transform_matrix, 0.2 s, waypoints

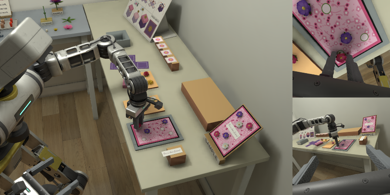R 334 -200 180, 48 87 -7, 87 -49 -2, 110. L 475 185 34, -1 1 -100, -33 -94 0, 24. Base. Camera 692 -668 929, -16 74 -65, 98 21 0
right matrix: 0.055 0.873 0.484 0.334 0.049 -0.486 0.872 -0.200 0.997 -0.024 -0.070 0.180; gripper: 0.110
left matrix: 0.943 -0.334 -0.010 0.475 -0.334 -0.943 0.006 0.185 -0.011 -0.002 -1.000 0.034; gripper: 0.024
base: 0.000 0.000 0.000

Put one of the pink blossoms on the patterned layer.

right matrix: 0.055 0.874 0.484 0.334 0.049 -0.486 0.872 -0.201 0.997 -0.024 -0.070 0.179
left matrix: 0.944 -0.329 -0.007 0.475 -0.329 -0.944 -0.003 0.184 -0.005 0.006 -1.000 0.027; gripper: 0.030
